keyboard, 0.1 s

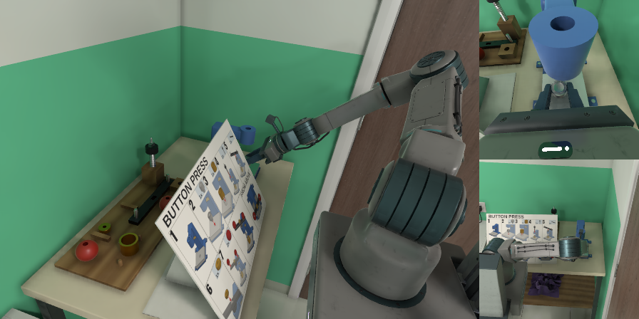R 85 524 854, -72 66 21, 27 -1 96, 31. Base. Camera 594, 6 52 85, 99 -11 0

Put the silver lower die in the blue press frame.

> a1 w1 x30
